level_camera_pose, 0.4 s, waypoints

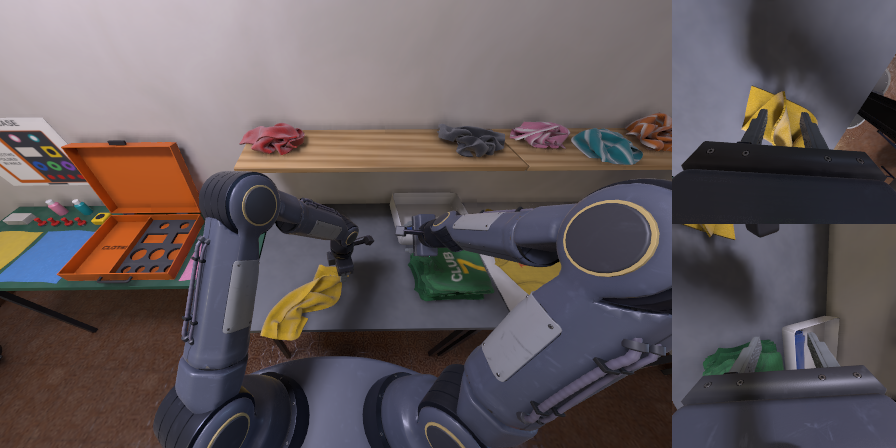R 228 551 438, -11 81 57, -1 -57 82, 66. L 18 686 394, 0 100 0, 22 0 -98, 47. Base. Head 0 48. Camera 771, 0 74 67, 100 0 0
R557638359489581557499443582066 L505671349500600500522500402047 B500500500 E500500

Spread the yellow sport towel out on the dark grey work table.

L506684349500600500522500402047 E501500
